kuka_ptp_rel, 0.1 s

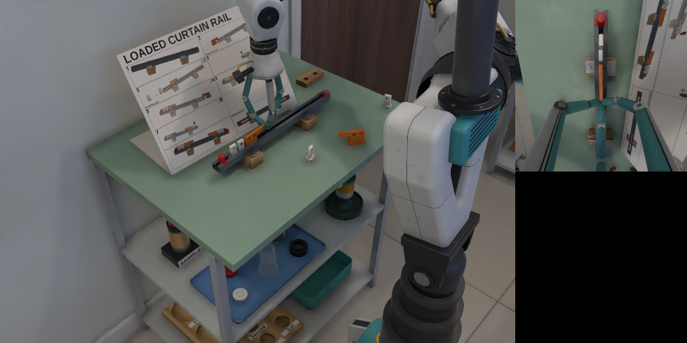R joints 118 39 -112 104 -77 78 -85, 507 -106 70, 0 0 -100, 82 -57 0, 0, tips 0 -5 200, 6 3 200, -4 3 200. Torso joints 248. Camera -194 715 864, 50 -56 -66, -77 -64 -4

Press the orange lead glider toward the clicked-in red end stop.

PTP_REL {A1 -0.13, A2 -0.56, A3 0.18, A4 -0.26, A5 0.07, A6 0.00, A7 0.32}
GRIP(3.1)
SET_thumb({thumb_x 0.0, thumb_y 4.0, thumb_z -1.5})
SET_index({index_x -5.2, index_y -2.6, index_z -2.3})
SET_middle({middle_x 4.4, middle_y -2.6, middle_z -2.2})
